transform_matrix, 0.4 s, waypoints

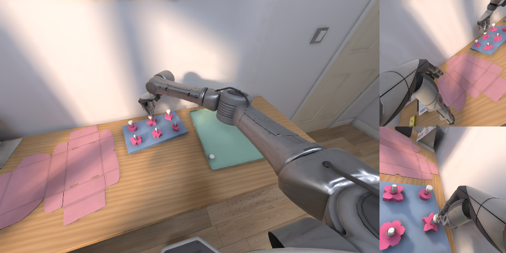R 787 40 94, 1 0 -100, 49 87 1, 0, tips 17 42 135, 18 56 136, 7 47 80, -11 44 71. L 379 500 326, 0 0 -100, -100 0 0, 104, tips 9 10 133, 25 -112 135, 7 -113 135, -11 -113 131. Base. Head -15 44. Camera 131 -18 596, 69 -18 -70, -26 -97 0
right matrix: -0.871 0.491 0.006 0.787 0.491 0.871 0.004 0.040 -0.004 0.007 -1.000 0.094; gripper: 0.000; thumb: 0.017 0.042 0.135; index: 0.018 0.056 0.136; middle: 0.007 0.047 0.080; ring: -0.011 0.044 0.071
left matrix: 0.000 -1.000 0.000 0.379 -1.000 0.000 -0.002 0.500 0.002 0.000 -1.000 0.326; gripper: 0.104; thumb: 0.009 0.010 0.133; index: 0.025 -0.112 0.135; middle: 0.007 -0.113 0.135; ring: -0.011 -0.113 0.131
base: 0.000 0.000 0.000
head: -0.259 0.774

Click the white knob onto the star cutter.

right matrix: -0.871 0.491 0.000 0.786 0.491 0.871 -0.001 0.039 -0.001 -0.001 -1.000 0.074; thumb: 0.018 0.053 0.130; index: 0.020 0.043 0.131; middle: 0.007 0.047 0.075; ring: -0.011 0.044 0.066
left matrix: 0.000 -1.000 -0.003 0.380 -1.000 0.000 -0.002 0.500 0.002 0.003 -1.000 0.325
